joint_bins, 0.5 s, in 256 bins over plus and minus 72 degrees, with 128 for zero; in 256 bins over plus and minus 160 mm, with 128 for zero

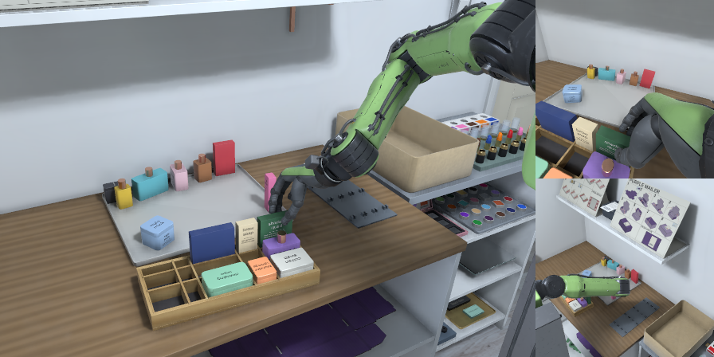R joints -45 67 129 -79 145, 310 -438 105, 40 1 -92, 8 -100 2, 28, tips 13 26 124, 21 69 126, 4 69 125, -10 40 66. Torso joints 772. Base. Camera 656 358 662, -32 -82 -48, -93 36 2

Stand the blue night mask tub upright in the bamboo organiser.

127 131 129 127 131 74 128 128 128 128 128 128 128 128 128 128 128 128 169 128 128 128
